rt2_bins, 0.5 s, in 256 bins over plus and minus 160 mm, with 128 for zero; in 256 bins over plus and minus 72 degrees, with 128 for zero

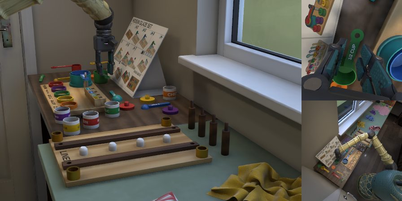R 806 -91 71, -1 0 -100, -99 13 1, 32. Base. Camera 89 -1734 497, 47 83 -30, 87 -50 0

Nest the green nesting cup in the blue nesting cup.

0 129 128 123 128 128 129 230 128 128 128
